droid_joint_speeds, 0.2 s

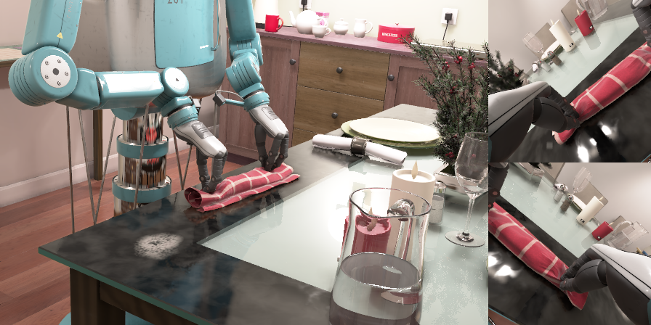R joints 22 35 -83 119 -16 -82 89, 290 -101 30, 2 3 -100, 100 -5 2, 0, tips 14 39 126, 21 51 126, 3 48 126. L joints -2 29 -52 119 -19 -69 60, 300 108 31, 2 -4 -100, -100 4 -2, 0, tips 15 -39 125, 22 -50 126, 4 -49 126. Torso joints 368. Base. Camera 1064 -1104 490, -54 79 -30, 81 58 6

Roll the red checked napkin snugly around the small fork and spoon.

[0.37, -0.05, 0.43, -0.03, 1.33, -0.11, -0.50, 1.00, 0.000, 0.000, 0.000, 0.000, 0.000, 0.000, 0.000, 0.000, 0.000, 0.52, -0.21, 0.25, -0.08, 1.14, -0.73, -0.52, 1.00, 0.000, 0.000, 0.000, 0.000, 0.000, 0.000, 0.000, 0.000, 0.000, 0.000, 0.000, 0.000, 0.00]
